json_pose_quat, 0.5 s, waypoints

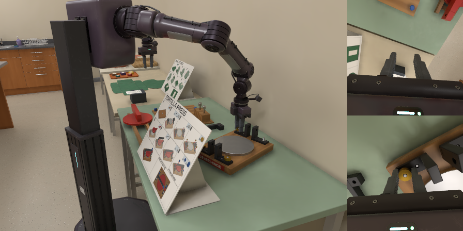R 449 -474 880, 0 0 -100, -47 -88 0, 25. L 465 217 1099, -1 1 -100, -98 19 1, 35. Base. Camera -553 -1057 1396, 65 67 -37, 71 -70 -2
{"right": {"position": [0.449, -0.474, 0.880], "rotation": [0.000, -0.970, 0.244, 0.000], "gripper": 0.025}, "left": {"position": [0.465, 0.217, 1.099], "rotation": [0.001, 0.638, -0.770, -0.004], "gripper": 0.035}, "base": [0.000, 0.000, 0.000]}

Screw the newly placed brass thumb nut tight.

{"right": {"position": [0.448, -0.474, 0.881], "rotation": [0.000, -0.679, 0.734, 0.001], "gripper": 0.000}, "left": {"position": [0.464, 0.217, 1.099]}}
